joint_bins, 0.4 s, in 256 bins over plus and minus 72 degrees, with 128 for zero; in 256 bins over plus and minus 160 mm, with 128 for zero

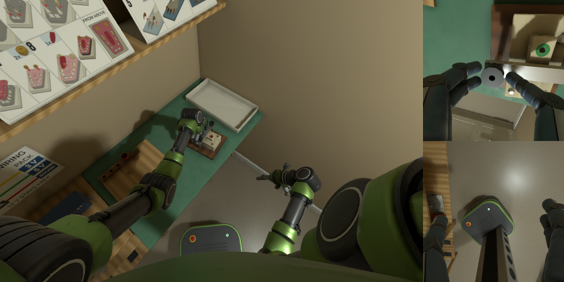R joints 40 -20 112 40 -93 83, 326 -332 107, 6 -4 -100, -54 -84 0, 126, tips 0 -75 146, 12 74 147, -12 74 147. L joints -20 25 65 12 -62 158, 611 12 132, -13 10 -99, 76 -63 -16, 33, tips 0 26 145, 12 -24 147, -12 -24 146. Torso joints 821. Base. Camera 100 -7 970, 50 -5 -86, -9 -100 0

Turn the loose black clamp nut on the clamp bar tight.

128 128 128 128 128 128 255 128 128 128 128 128 128 128 128 128 128 128 128 128 128 128 66 128 128 128 128 128 128 128 128 128 128 128 128 128
